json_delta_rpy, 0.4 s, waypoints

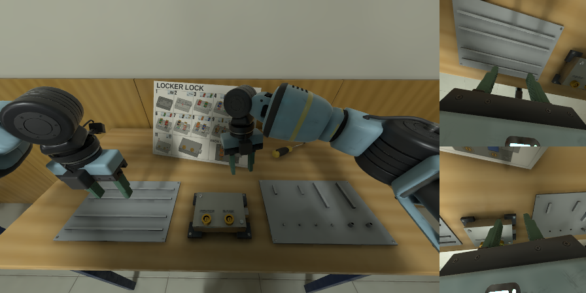R 519 -69 90, -19 -8 -98, 19 -98 4, 46. L 411 261 125, 0 0 -100, 0 -100 0, 60. Base. Head 0 40. Camera 209 0 441, 77 0 -64, 0 -100 0

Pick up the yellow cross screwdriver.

{"right": {"position": {"x": 14.0, "y": -65.4, "z": 0.2}, "rotation": {"roll": -1.9, "pitch": 5.5, "yaw": 30.2}}, "left": {"position": {"x": -0.1, "y": -0.4, "z": 0.5}}, "base": {"forward": -0.1, "left": -0.1, "turn_left": 0.0}}
